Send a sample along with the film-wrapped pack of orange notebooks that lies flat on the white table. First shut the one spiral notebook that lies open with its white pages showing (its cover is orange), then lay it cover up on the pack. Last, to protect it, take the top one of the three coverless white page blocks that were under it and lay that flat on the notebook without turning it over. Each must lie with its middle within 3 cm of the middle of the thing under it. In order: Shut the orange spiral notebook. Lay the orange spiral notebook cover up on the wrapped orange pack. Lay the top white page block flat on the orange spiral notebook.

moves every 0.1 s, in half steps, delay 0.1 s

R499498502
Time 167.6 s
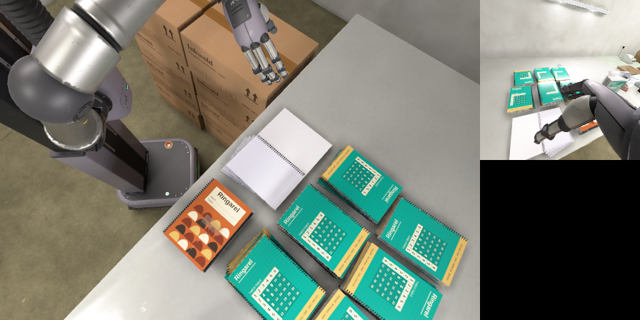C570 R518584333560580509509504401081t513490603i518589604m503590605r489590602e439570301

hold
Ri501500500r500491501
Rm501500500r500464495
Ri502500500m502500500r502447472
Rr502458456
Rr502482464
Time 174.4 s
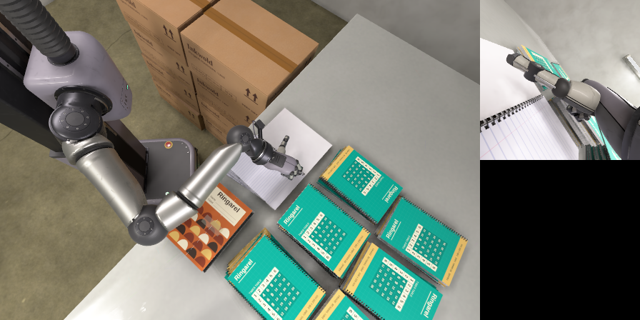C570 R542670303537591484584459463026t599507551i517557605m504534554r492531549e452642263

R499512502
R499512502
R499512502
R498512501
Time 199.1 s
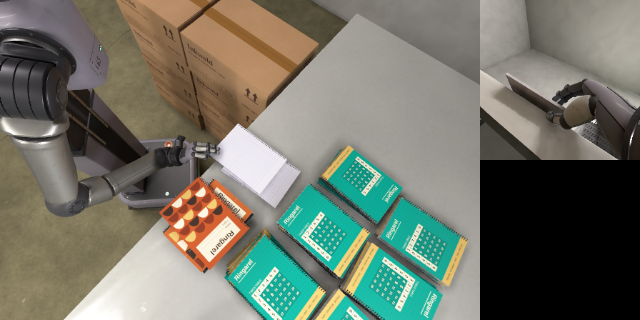C570 R485678321598517491517401498020t513523604i520555605m505556605r492533556e397651280

R501498502499500498500t500503500i500495500m500496500
Rt500504500i500494500m500495500
R501500502499500496500i500494500m500495500
R501500502499500496500t500503500i500494500m500495500
R501500502501500496500t500503500i500494500m500495500
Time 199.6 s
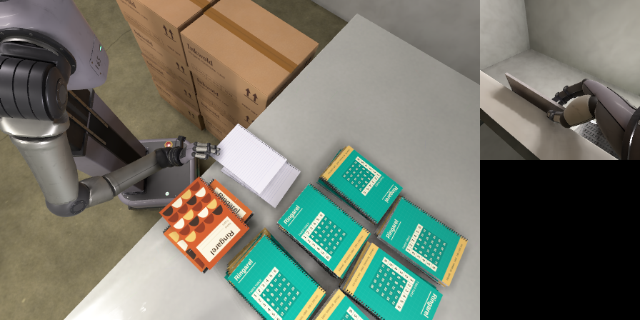C570 R485678321598516491515401499011t513527604i520549606m505550605r492533556e398651280

R501500502501500496500t500503500i500499499m500495500
R499502502501500496500t500503500i499500499m500495500
R501502502499500496500t500504501m500499500
R501500502t500504500
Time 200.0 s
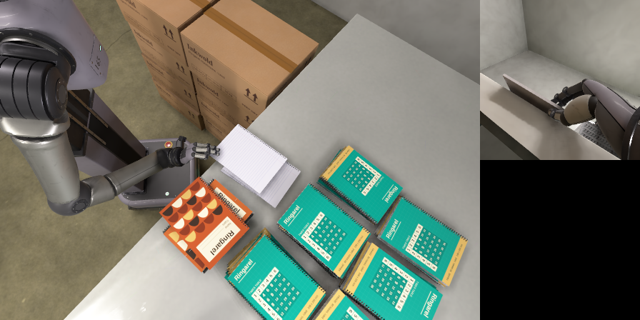C570 R485678321599513491513401498005t513530604i520547605m505546606r492533556e398652281

Rt500506498i499497499m500494497
Rt502518491i498490496m499487493r500500498
R501500502t504529483i497484492m498481489
Rt505531481i497484492m497481488r500500497
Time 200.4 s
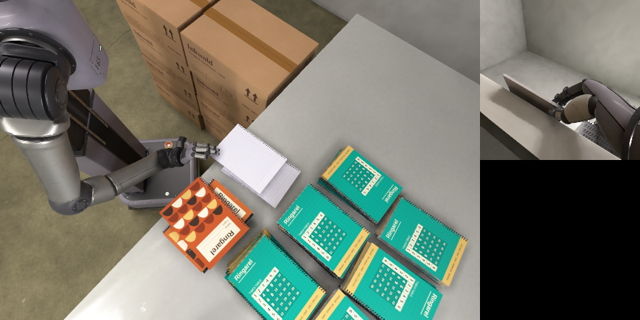C570 R485678321599512491512401499000t513533604i519546605m506546605r492533555e398652281

R501496502t504531481i497484492m497481488
R501474502499500498500r500500498
R502446499r500500498
R504410499500500494500i497485493m498482489r500500498
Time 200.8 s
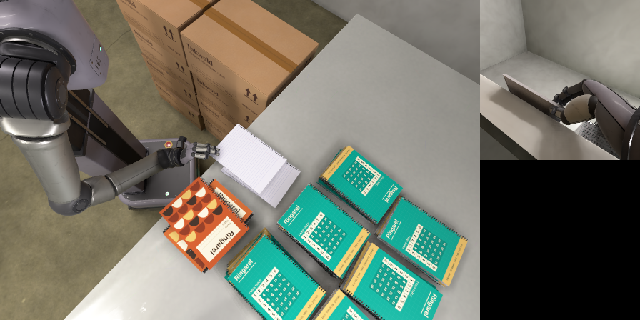C570 R485676321599511491511401499000t513533603i520545604m506545605r492534552e398651279

R503388497
R506372498498500492500t504530482i497483492r500500498
R503370495498500494500
R496372487498502492500t503528484i498480490r500501498
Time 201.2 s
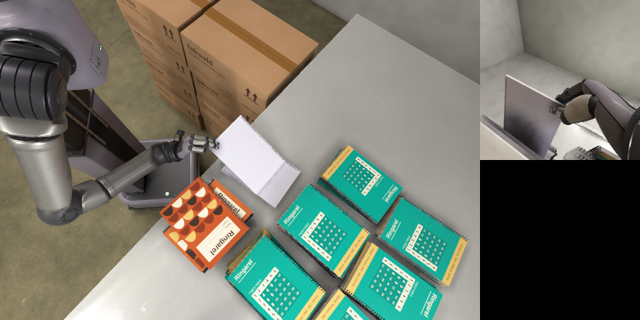C570 R486657321599509491509400499000t514535603i519547606m505544605r492534550e396644271

R484382471500502494500
R462414444500504494500t502527484m498481487r500501499e480420437
R441448423499506496500
R426478407499506498500
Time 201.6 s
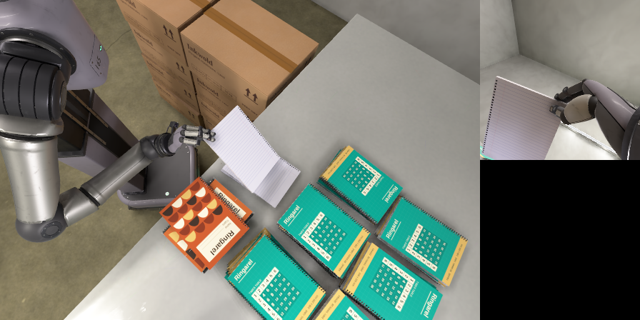C570 R482639314599506490506400499000t514536602i520547606m505545606r492535548e394631260

R421490402500508500500t502527485r500501499
R420496400500508500500
R423498403500508500500
R436498418
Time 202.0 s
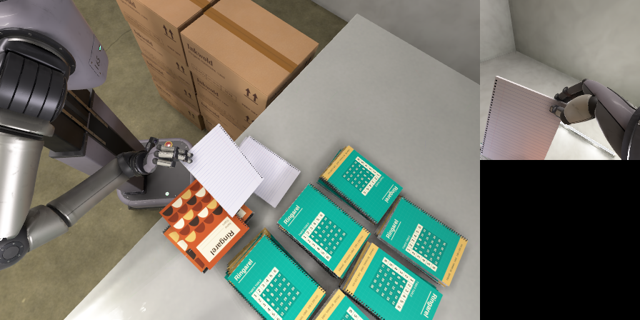C570 R468637297599507486507400500000t514535602i520547606m506545606r492536547e398609249

R449498435501506498500e560436483
R459500449e507464494
R462498453501506498500t501526485r500501500e444476501
R456496448499506498500e408472507
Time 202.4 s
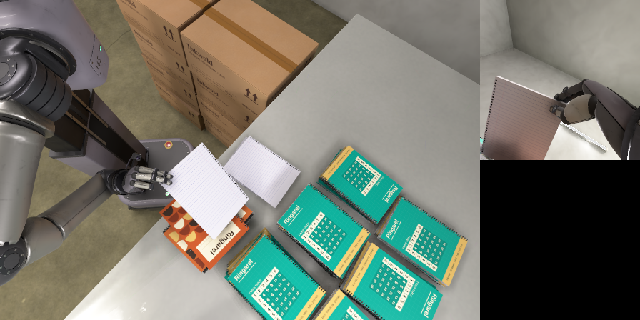C570 R460637286598507484507400499000t514535602i520547606m506545606r492536547e403599247

R455496444e388472517
R462498453498504499500e402476519
R478498473e442488514
hold
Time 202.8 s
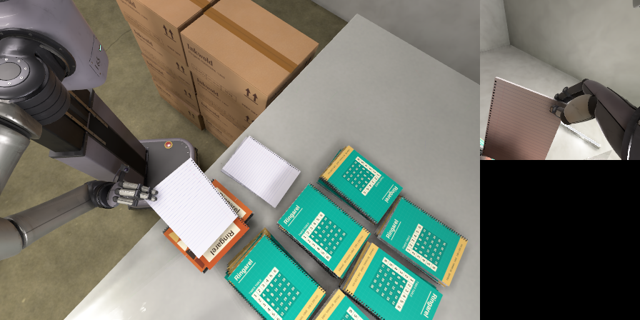C570 R452637277598506481506400499000t514535602i520547606m506545606r492537547e387595250

hold
R502500501
hold
R499510502501500502500e499510502
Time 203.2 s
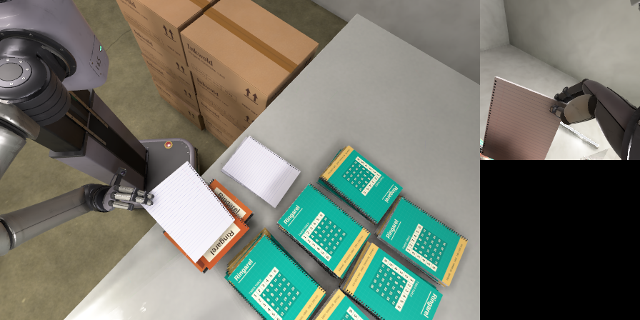C570 R452637276598506481506400499000t514535602i520547606m506545606r492537547e386595250

R497528505501500504500e491524505
R496550507502500506500t500525486i496480489m498480486e479546512
R494570510502500508500e456560523
R494580510501500510500e441568535
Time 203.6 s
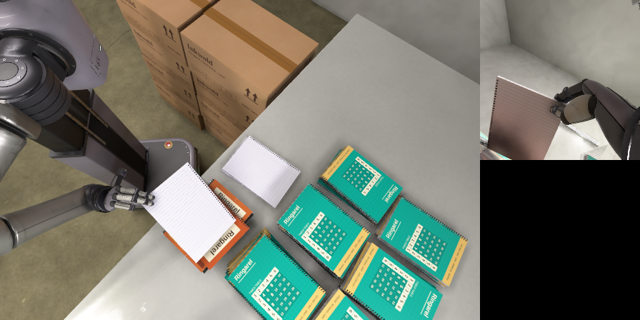C570 R451643276598508481508400498000t513535603i519547605m505545606r492537547e383601252

R495584512501500512500e450570537
R495578512503500510500t502528485i497482491m498481487
R498566509502500508500
R500552506
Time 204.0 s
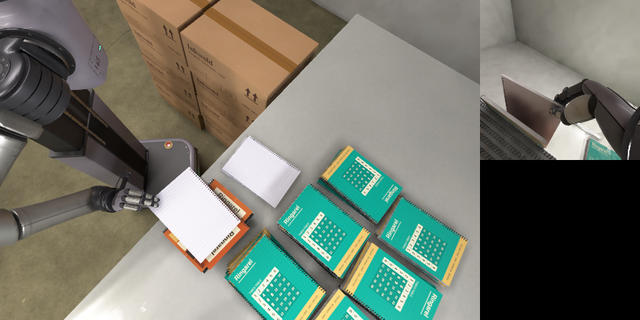C570 R450657278597514481513401497000t513532603i518544604m505544605r492537547e376613258

R501540504t502531483i498484492m498483489
R501526502
R501512502
R501504502
